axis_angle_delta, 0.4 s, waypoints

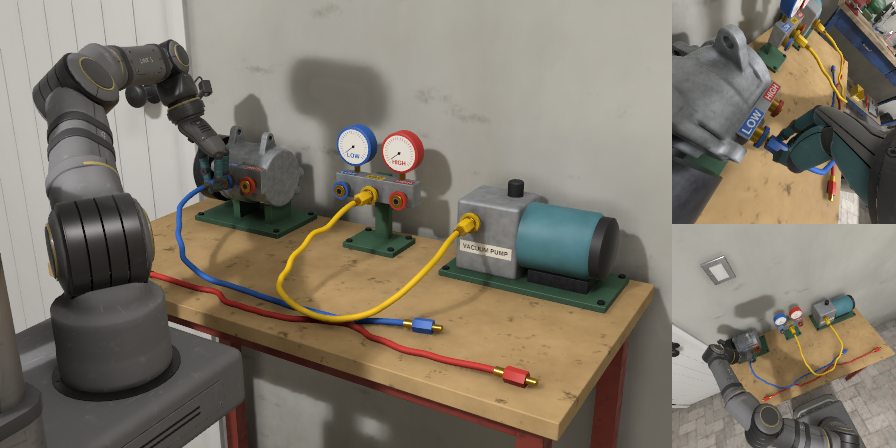R 506 243 104, 15 22 -96, -15 -96 -24, 10, tips 8 32 103, 17 55 108, -2 53 107. Base. Camera -488 -689 513, 78 53 -35, 55 -83 -2

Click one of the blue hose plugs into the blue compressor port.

position: 0.0 -0.4 -0.2; rotation: 0.32 -0.86 0.39 1.3; gripper: 0.0; thumb: 1.1 3.6 -2.3; index: 0.0 -3.7 -2.0; middle: 0.6 -1.9 -1.0
base: 0.0 0.0 0.0
